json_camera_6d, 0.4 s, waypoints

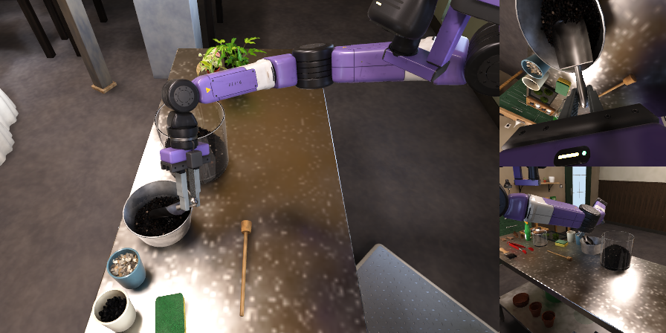R -147 90 824, 4 96 28, 70 -23 68, 21. Camera 837, -1 -65 -76
{"arm": {"position": [-0.147, 0.090, 0.824], "rotation": [-0.714, -0.172, 0.679, 0.700, -0.225, 0.678], "gripper": 0.021}}

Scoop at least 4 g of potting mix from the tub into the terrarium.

{"arm": {"position": [-0.147, 0.127, 0.833], "rotation": [-0.697, -0.435, 0.571, 0.698, -0.226, 0.679], "gripper": 0.000}}
